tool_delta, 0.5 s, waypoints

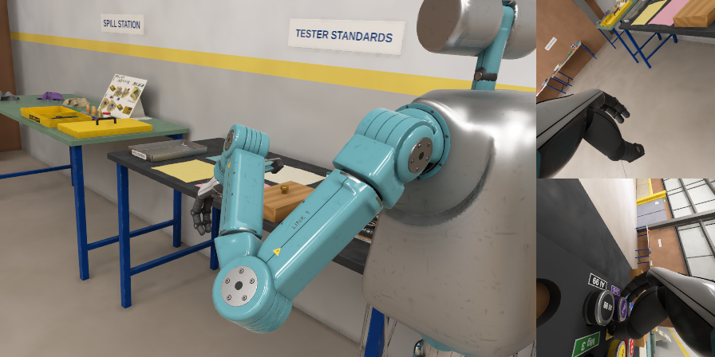R 320 505 1257, -20 81 56, -97 -11 -19, 51, tips 14 13 124, 21 79 125, 4 79 125. L -80 382 818, 7 99 -8, 73 -11 -67, 54, tips 15 -12 124, 21 -81 125, 4 -81 126. Base. Camera 548, 2 30 95, 100 -8 0

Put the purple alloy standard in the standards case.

R476500466500501501488t502511499i500494500m500496499 L500500500500500500501t500500500i500500500m500500500 B500500500
